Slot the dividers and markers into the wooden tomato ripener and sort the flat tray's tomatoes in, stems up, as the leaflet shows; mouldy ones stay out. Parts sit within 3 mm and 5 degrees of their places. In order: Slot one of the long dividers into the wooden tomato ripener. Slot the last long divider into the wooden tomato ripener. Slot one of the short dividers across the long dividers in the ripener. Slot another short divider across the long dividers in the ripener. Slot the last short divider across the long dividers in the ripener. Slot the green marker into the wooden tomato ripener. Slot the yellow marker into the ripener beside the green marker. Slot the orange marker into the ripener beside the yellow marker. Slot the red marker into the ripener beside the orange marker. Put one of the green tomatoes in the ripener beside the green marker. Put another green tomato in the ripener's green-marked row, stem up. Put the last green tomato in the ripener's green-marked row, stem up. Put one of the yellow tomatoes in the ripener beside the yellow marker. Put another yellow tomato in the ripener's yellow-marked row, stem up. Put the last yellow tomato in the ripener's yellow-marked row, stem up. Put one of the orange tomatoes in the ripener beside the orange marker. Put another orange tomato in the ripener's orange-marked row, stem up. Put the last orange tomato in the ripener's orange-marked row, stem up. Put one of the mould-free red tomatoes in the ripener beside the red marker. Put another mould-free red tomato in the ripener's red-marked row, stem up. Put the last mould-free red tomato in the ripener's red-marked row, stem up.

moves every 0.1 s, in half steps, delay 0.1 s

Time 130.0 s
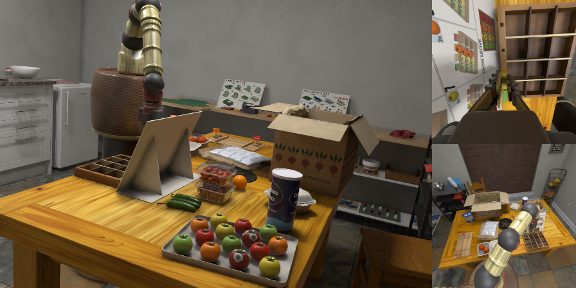C513 R445604634500600500409500542011e422457702

R499508503
R501506502
R501504502
R499506503
R499508503
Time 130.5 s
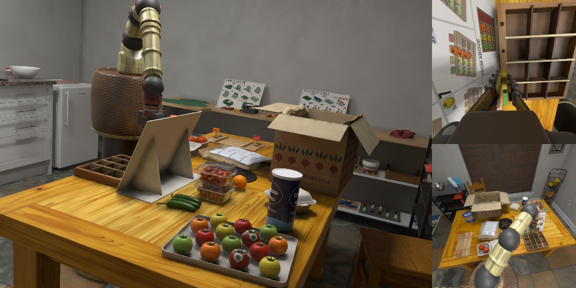C513 R445607634500600500409500542011e422459701

R499508503
hold
hold
hold
hold
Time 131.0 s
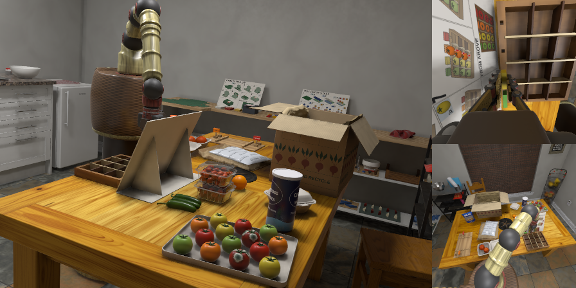C513 R445608634500600500409500542011e422460701

hold
R499494503
hold
R499494503
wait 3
R499500503
R499506503
R499510503
R499510503
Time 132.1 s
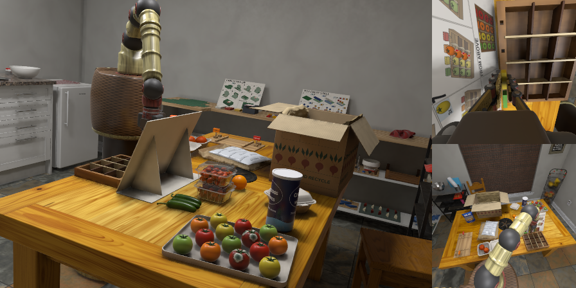C513 R445610634500600500409500542011e422462701

R499506503
R499502503499500498519
hold
hold
hold
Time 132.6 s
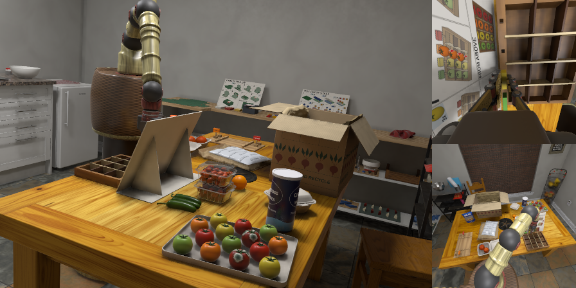C513 R444611634500600500409501542011e422463700

hold
hold
hold
R499496503
hold
hold
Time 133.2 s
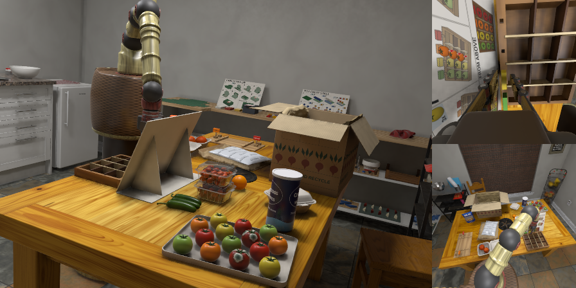C513 R445612634500600500409501542030e422463700

R500476504
R498452510
R492432529500496500500
R482430555500492500500
R473446582500488500500
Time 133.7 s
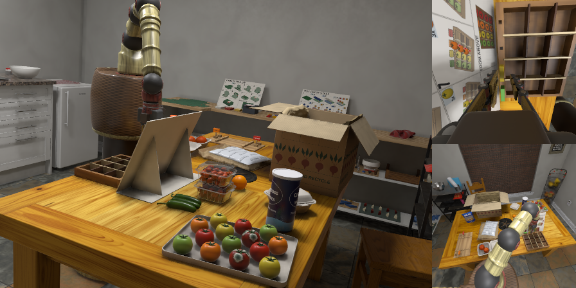C513 R443600640501600499408501539030e421450705

R467472602501482502500
R466490612503480501500
R468496613503478501500
R466498612501478502500
R466498614500478500500
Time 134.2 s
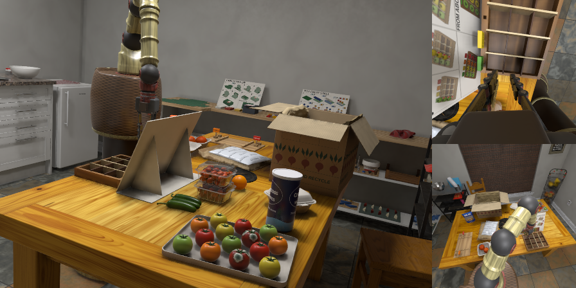C513 R434597668500600499402500522030e418435715

R472494616502480499500
R477496618503480501500
R485496616503478501500
R492498617503478501500
R501496617500480500500
